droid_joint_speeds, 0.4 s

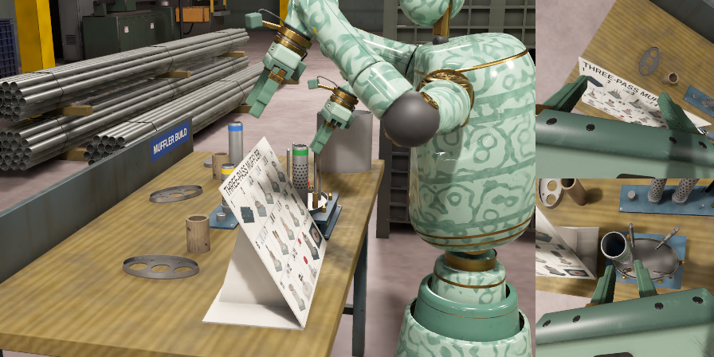R joints 120 9 -98 128 -138 97 76, 392 33 213, 47 15 -87, 30 -96 0, 30. L joints 105 83 -51 118 -146 136 -4, 442 449 388, 50 16 -85, 30 -95 0, 110. Torso joints 249. Base. Camera 131 1660 602, 22 -94 -28, -97 -23 -1

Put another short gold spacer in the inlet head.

[0.09, 0.37, 0.09, 0.03, 0.19, -0.08, -0.36, 0.73, 0.00, 0.00, 0.00, 0.00, -0.01, 0.01, 0.00, 0.00, 0.000, 0.000, 0.000, 0.000]
